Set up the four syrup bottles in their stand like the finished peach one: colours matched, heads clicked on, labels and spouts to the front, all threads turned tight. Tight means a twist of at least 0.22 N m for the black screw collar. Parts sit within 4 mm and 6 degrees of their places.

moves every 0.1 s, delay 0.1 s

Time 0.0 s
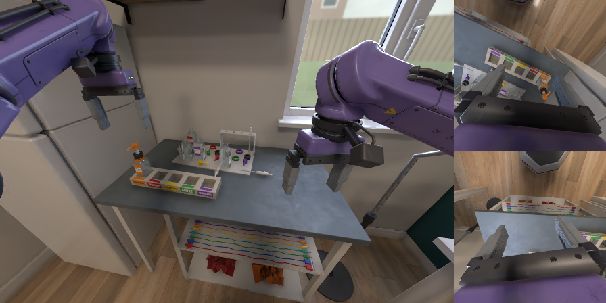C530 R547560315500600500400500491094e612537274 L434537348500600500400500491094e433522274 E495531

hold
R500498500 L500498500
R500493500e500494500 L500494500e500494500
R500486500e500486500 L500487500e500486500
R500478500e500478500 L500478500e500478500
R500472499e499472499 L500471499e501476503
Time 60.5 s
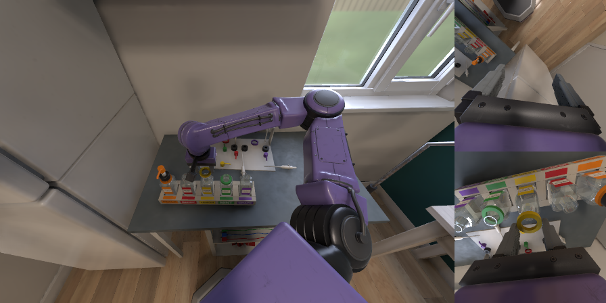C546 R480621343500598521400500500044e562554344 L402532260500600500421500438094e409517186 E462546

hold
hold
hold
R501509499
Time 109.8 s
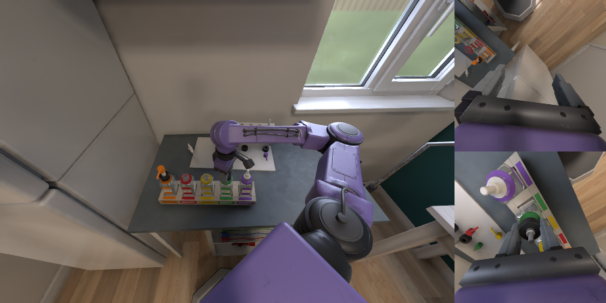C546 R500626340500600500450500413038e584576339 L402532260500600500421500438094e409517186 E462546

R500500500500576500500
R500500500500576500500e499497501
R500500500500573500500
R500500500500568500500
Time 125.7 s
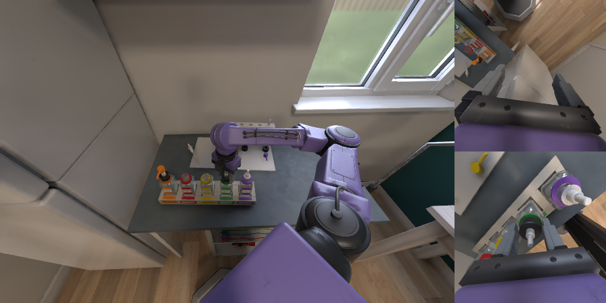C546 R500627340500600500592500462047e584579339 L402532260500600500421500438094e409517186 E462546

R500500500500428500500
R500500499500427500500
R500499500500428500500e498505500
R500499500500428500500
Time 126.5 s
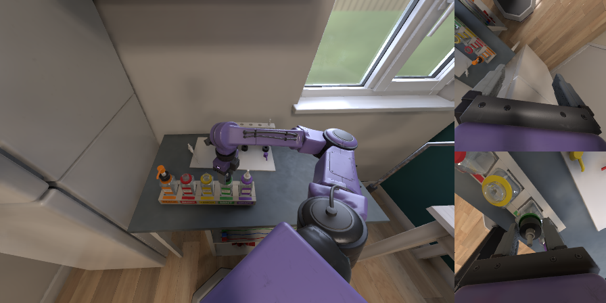C546 R500627340500600500535500593046e583582339 L402532260500600500421500438094e409517186 E462546

R500500500500477500500
hold
R500500500500501500500
R500500500500519500490
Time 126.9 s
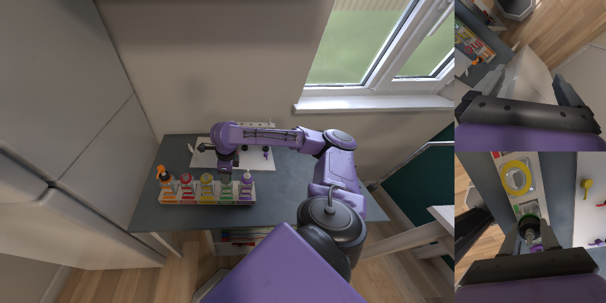C546 R500627340500600500508500600038e583582339 L402532260500600500421500438094e410516186 E462546

R500500500500539500500
R500500500501558500500e500497500
R500500500500570500500
R500500500500575500500
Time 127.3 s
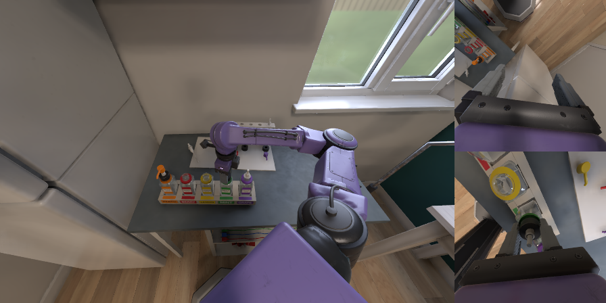C546 R500627340500600500540500591038e583581339 L402532260500600500421500438094e409516186 E462546

R500500500500577500500e501496500
R500500500500577500500
R500500500500578500500
R500500499500578500500
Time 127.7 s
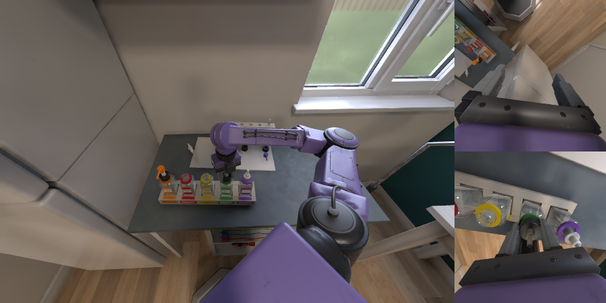C546 R500627340500600500598500520038e584580339 L402532260500600500421500438094e409517186 E462546

R500500499500578500500e500497500
R500500499500578500500
R500500500500578500500
R500500500500578500500
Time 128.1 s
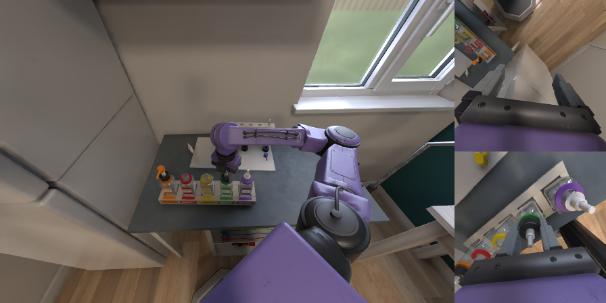C546 R500628340500600500578500437038e584578338 L402532260500600500421500438094e409517186 E462546

R499500500500577500500e501498500
R499500500500577500500
R499500500500578500500
R500500500500578501500
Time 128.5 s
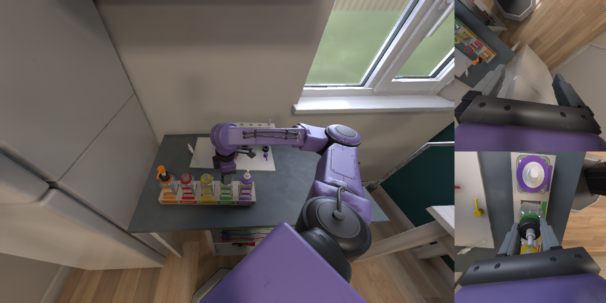C546 R500628340500600500513500401038e584578339 L402533260500600500421500438094e409517186 E462546

R500500500500578501500
R500500500500578501500e501497499
R500500500500577501500
R499500500500573501500
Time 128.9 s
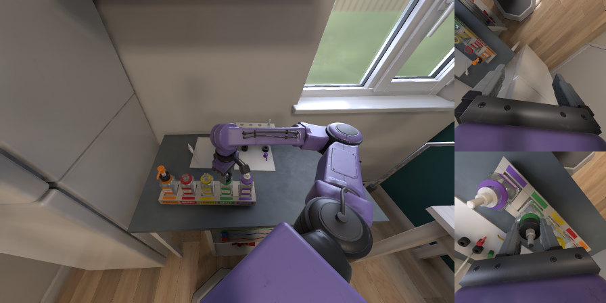C546 R500628340500600500425500434038e584576339 L402533260500600500421500438094e409517186 E462546

R499500500500565501500
R499500500500545500500
R499499500500525500500
hold
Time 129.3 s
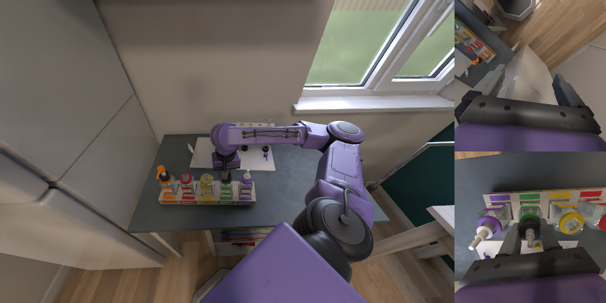C546 R500628340500600500400500495038e584574339 L402532260500600500421500438094e409517186 E462546

hold
R500499500
hold
R500499500500503501500
R500499500500509501500
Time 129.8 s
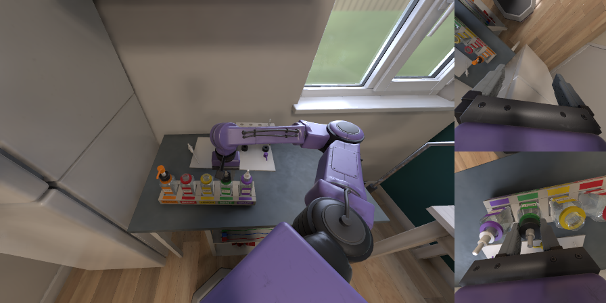C546 R500628340500600500400500500038e584574339 L402532260500600500421500438094e409517186 E462546

R500499500500512501500
R500499500500510500500
hold
hold
